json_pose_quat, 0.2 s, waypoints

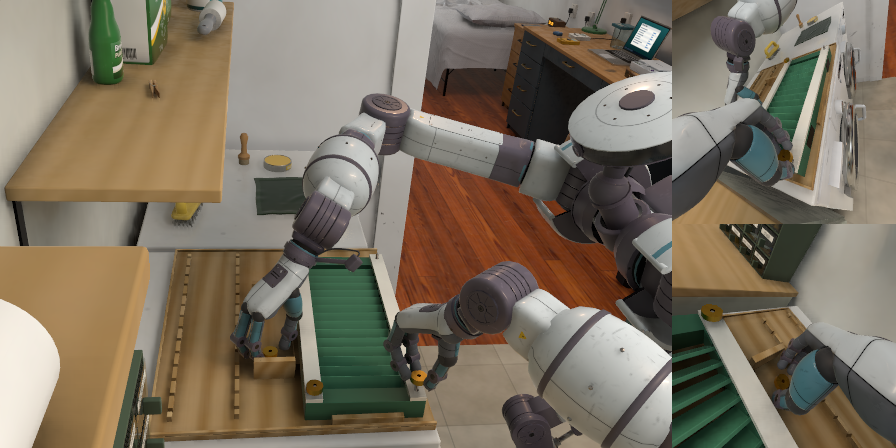R 815 100 36, 0 1 -100, 86 50 0, 39, tips 21 29 153, 34 88 155, 9 88 155. L 579 248 97, 0 0 -100, -63 78 0, 19, tips 21 -36 154, 34 -75 154, 9 -77 154. Base. Camera 873 1059 825, -14 -87 -48, -99 12 7
{"right": {"position": [0.815, 0.100, 0.036], "rotation": [0.003, -0.498, -0.867, -0.003], "gripper": 0.039, "thumb": [0.021, 0.029, 0.153], "index": [0.034, 0.088, 0.155], "middle": [0.009, 0.088, 0.155]}, "left": {"position": [0.579, 0.248, 0.097], "rotation": [0.001, -0.333, 0.943, 0.002], "gripper": 0.019, "thumb": [0.021, -0.036, 0.154], "index": [0.034, -0.075, 0.154], "middle": [0.009, -0.077, 0.154]}, "base": [0.000, 0.000, 0.000]}

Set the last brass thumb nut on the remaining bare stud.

{"right": {"position": [0.815, 0.100, 0.034], "thumb": [0.021, 0.028, 0.153]}, "left": {"position": [0.578, 0.247, 0.097], "gripper": 0.005, "thumb": [0.022, -0.046, 0.151], "index": [0.033, -0.070, 0.153], "middle": [0.009, -0.074, 0.153]}}
